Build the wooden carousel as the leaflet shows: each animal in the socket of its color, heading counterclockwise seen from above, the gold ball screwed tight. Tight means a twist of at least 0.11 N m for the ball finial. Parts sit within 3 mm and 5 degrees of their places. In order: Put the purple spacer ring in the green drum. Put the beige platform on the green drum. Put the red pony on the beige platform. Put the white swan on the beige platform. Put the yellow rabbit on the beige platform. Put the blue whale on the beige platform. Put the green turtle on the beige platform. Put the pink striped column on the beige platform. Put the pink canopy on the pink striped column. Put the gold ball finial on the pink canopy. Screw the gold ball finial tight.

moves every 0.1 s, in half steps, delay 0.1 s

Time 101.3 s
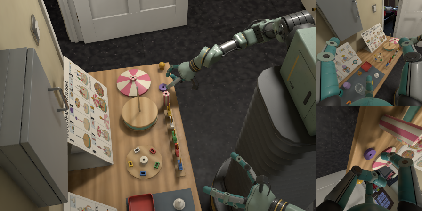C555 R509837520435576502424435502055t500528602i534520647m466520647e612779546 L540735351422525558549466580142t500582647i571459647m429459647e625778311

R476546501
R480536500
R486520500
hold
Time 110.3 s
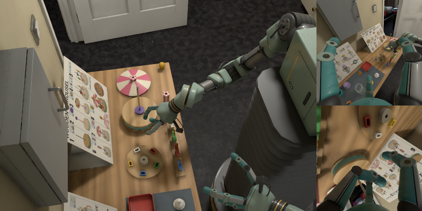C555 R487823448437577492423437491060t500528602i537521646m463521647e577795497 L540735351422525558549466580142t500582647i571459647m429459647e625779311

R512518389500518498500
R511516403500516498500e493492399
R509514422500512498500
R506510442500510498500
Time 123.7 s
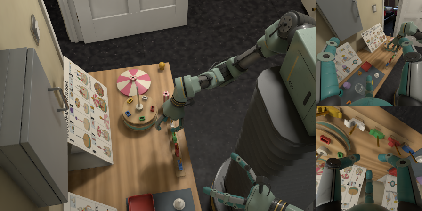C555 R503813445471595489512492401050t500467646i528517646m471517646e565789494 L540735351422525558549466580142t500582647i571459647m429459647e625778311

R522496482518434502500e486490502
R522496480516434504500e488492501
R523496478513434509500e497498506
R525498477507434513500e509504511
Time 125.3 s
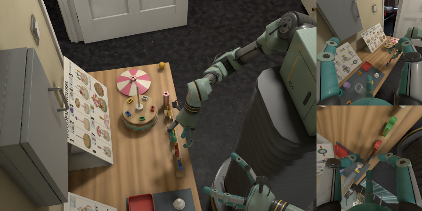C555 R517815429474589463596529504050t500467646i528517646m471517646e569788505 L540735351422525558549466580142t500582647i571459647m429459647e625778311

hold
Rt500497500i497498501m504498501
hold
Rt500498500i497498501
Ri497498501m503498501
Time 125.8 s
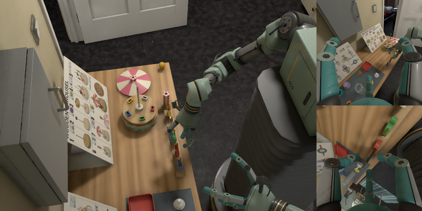C555 R517815429474589463596529504048t500464646i526515647m474515647e569788505 L540735351422525558549466580142t500582647i571459647m429459647e625779311

Ri497498501m503498501
Ri497498501m504498501
Ri496497500m505497500
Ri495497499m505497499
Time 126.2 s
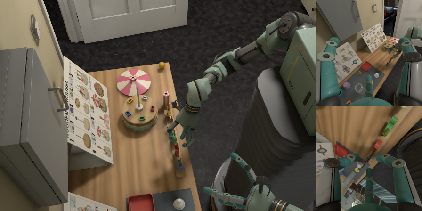C555 R517815429474589463596529504043t500464646i523513648m478513648e569788505 L540735351422525558549466580142t500582647i571459647m429459647e625779311

Ri494497499m506497499
Ri494497499m506497499
Ri495497499m505497499
Ri496498499
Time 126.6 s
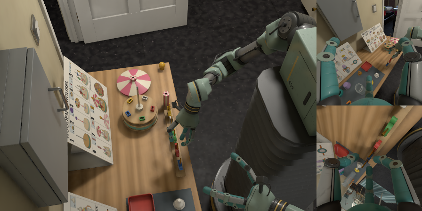C555 R517815429474589463596529504033t500464646i516510647m484509647e569788505 L540735351422525558549466580142t500582647i571459647m429459647e625779311

hold
R502502500
R504526500
R504556498
R504574500
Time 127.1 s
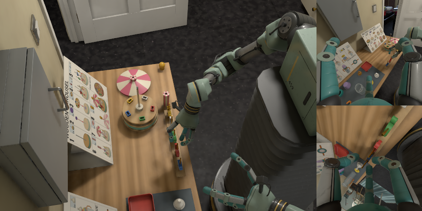C555 R517816429474589463596529504029t500464646i514508647m486508647e569789505 L540735351422525558549466580142t500582647i571459647m429459647e625778311

R504574500
R502562500
R502552500e521514488
R500542500
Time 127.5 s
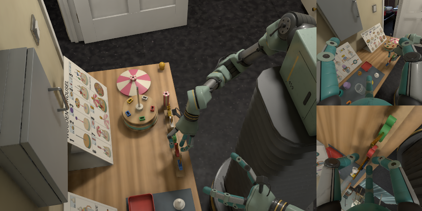C555 R517829429475589463596529504029t500464646i514508646m486508647e574792505 L540735351422525558549466580142t500582647i571459647m429459647e625779311

R498534500
R498522502
R500510502
hold
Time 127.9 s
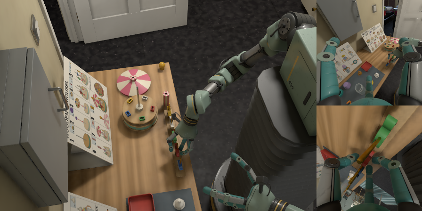C555 R516836428474589463596529504029t500464646i514508646m486508647e577793503 L540735350422525558549466580142t500582647i571459647m429459647e625778311

hold
Rt500507501i496498500m504498500
Rt500505501
Rt500506501i497498500
Rt500506501i497498500m504498500
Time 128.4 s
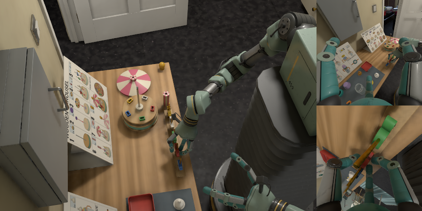C555 R517836429474589463596529504022t500469647i511507647m489507647e577794503 L540735350422525558549466580142t500582647i571459647m429459647e625778311

Rt500506501i497498500m503498500
Rt500507500i497498500
Rt500508499
Rt500508499
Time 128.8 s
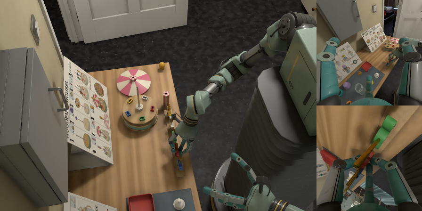C555 R517836429474589463596529504013t500476648i508505647m492505647e577794503 L540735350422525558549466580142t500582647i571459647m429459647e625778311

Rt500507500i498497499m502498499
Rt500507499i497495498m503496498
Rt500509498i496494497m504494497
Ri496492497m504492497
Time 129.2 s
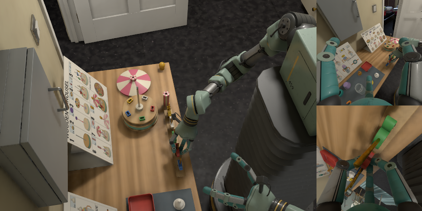C555 R517836429474589463596529504011t500479649i507506647m492506647e577793503 L540735351422525558549466580142t500582647i571459647m429459647e625778311

Ri496491497m505491496
R502496502
R502478502
R500456502500502500500
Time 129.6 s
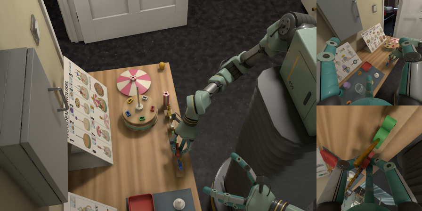C555 R517836429475589463596529504010t500478650i507504647m493505647e577793503 L540735350422525558549466580142t500582647i571459647m429459647e625778311

R500436502
R500426502500504498500e472486499
R495414511500504498500e465480504
R487408527498506496500
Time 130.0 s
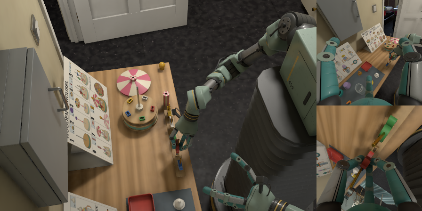C555 R516826429474589464596529502009t500478650i507504647m493504647e574792504 L540735351422525558549466580142t500582647i571459647m429459647e625778311

R472422557498510496500
R458446584499512494500
R448470605499512492500e483462563
R441482612497510494500e491466561
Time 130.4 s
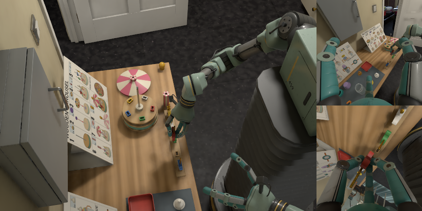C555 R511814439475590464597526496009t500478650i507504647m493504647e568786510 L540735350422525558549466580142t500582647i571459647m429459647e625778311

R441492612497510494500e498470558
R441496612499510494500e498470554
R441496612498510496500e495468548
R441496612498510496500e495468542
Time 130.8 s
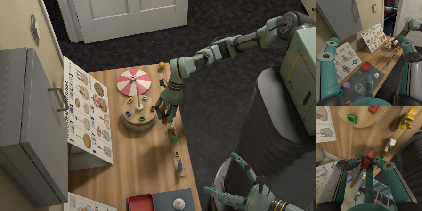C555 R501813458476591465597522490009t500478650i507504647m493504647e567780521 L540735351422525558549466580142t500582647i571459647m429459647e625779311

R446500605498510496500e494472534
R453504593498508496500e493478523
R469518565500506498500
R482530538
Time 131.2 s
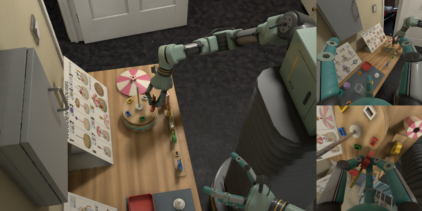C555 R491813475477591465597519485009t500478650i507504647m493504647e566775527 L540735351422525558549466580142t500582647i571459647m429459647e625778311

R494528515
hold
hold
hold
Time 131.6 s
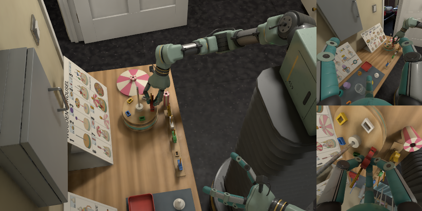C555 R490818479477591465597519484009t500478650i507504647m493504647e567776527 L540735351422525558549466580142t500582647i571459647m429459647e625779311

hold
hold
R502498498
hold
R502496498
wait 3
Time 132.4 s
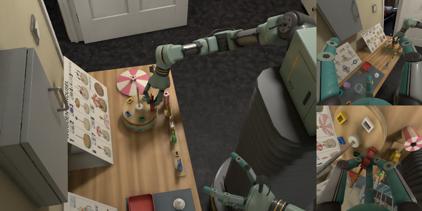C555 R490818478477591466597519484009t500478650i507504647m493504647e567776527 L540735351422525558549466580142t500582647i571459647m429459647e625778311

R504500502504500502500
R506502505510500503500
R506504501
R504504498
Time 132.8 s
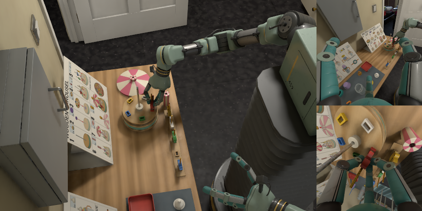C555 R490818479476592468597520485009t500478650i507504647m493504647e567776527 L540735351422525558549466580142t500582647i571459647m429459647e625778311

R502504496
R500506496
R502506496
R502506498
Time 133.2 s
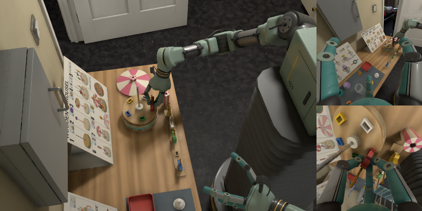C555 R490819478476592469597521485009t500478650i507504647m493504647e567777527 L540735351422525558549466580142t500582647i571459647m429459647e625778311

hold
hold
hold
R502500500
R502504500
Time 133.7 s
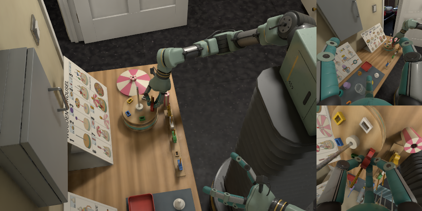C555 R490820478476592469597521485009t500478650i507504647m493504647e567777526 L540735351422525558549466580142t500582647i571459647m429459647e625778311

R502506500
R502504500
R502502496500506500500
R501498490500514500500
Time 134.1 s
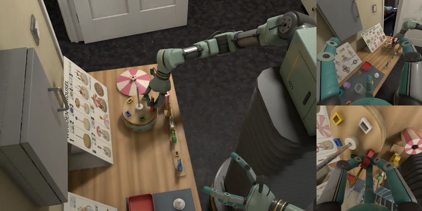C555 R490821478475592470597521485009t500478650i507504647m493504647e568777526 L540735351422525558549466580142t500582647i571459647m429459647e625778311

R500498482500526502500
R498496478500536502500
R497498475500542500500e500522466
R495496475500544500500
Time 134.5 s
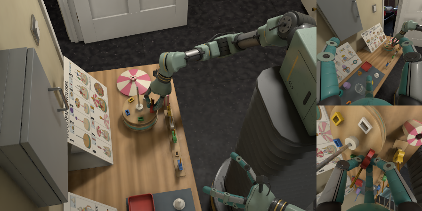C555 R490822475470592474593521470009t500478650i507504647m493504647e568779524 L540735351422525558549466580142t500582647i571459647m429459647e625778311

R493498475500544500500
R493496475502544500500
R491496475500544500500
R489496477500542500500
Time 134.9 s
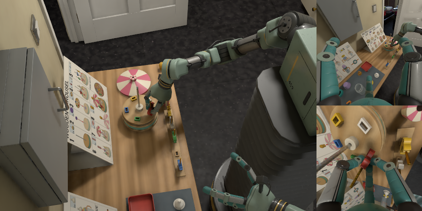C555 R488822471465592483582521446009t500478650i507504647m493504647e568783518 L540735351422525558549466580142t500582647i571459647m429459647e625779311

R486498478500542500500
R486498478500542500500
R484498480500544500500e487512438
R484496480500544502500
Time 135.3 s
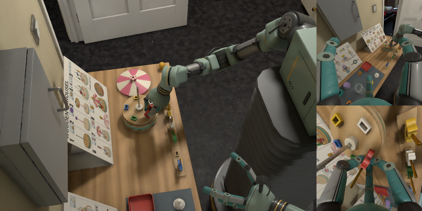C555 R485822467462592492566521427009t500478650i507504647m493504647e565785510 L540735351422525558549466580142t500582647i571459647m429459647e625779311

R482496482500544500500
R482498484502542500500
R483498488502536500500
R487498492500528500500
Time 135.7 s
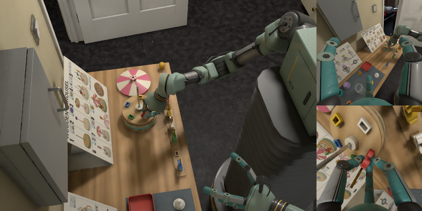C555 R482822464461592502545521413009t500478650i507504647m493504647e563786499 L540735351422525558549466580142t500582647i571459647m429459647e625778311

R494496497500516502500
hold
R502498500
R502498502500500500500
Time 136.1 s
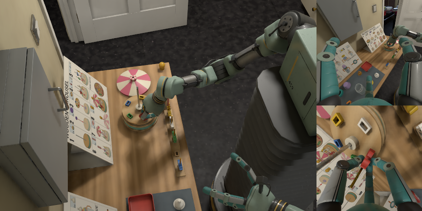C555 R480821463461592506536521409009t500478650i507504647m493504647e562786495 L540735350422525558549466580142t500582647i571459647m429459647e625778311

hold
Rt500495499i504502500m496502500
Rt500496499
Rt500496499
